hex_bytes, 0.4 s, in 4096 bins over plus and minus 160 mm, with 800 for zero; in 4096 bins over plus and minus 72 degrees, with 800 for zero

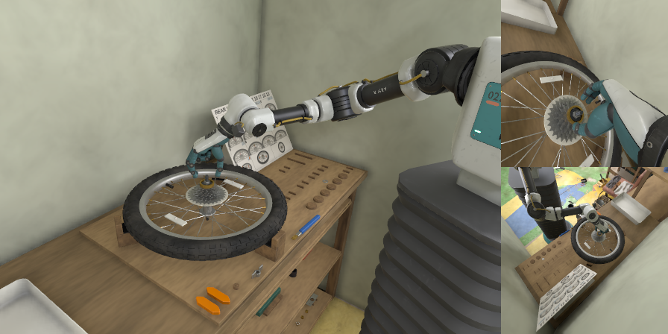R -112 502 946, 0 100 0, -100 0 -8, 51, tips 15 14 125, 24 80 125, 6 80 125, -10 40 66, -22 39 59. Base. Camera 1477, 2 45 89, 100 -4 0

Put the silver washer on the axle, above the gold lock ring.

7FA7F878780080080077D800800800800800800800800800800800800800800800800800800
